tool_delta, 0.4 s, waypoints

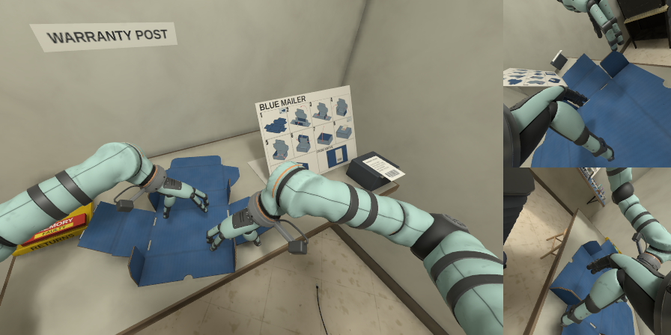R -22 414 238, -2 99 13, -100 -1 -9, 81, tips 13 -9 104, 18 88 105, 4 89 105. L -159 443 344, 0 100 0, -96 0 -27, 81, tips 13 11 103, 18 -89 104, 3 -89 105. Base. Head -10 30. Camera 519, 2 64 77, 100 -3 0

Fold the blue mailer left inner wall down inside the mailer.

R501502511500500500483t499514501i500491501m500491500 L500502514500500501500t500500500i500500500m500499499 B500500500
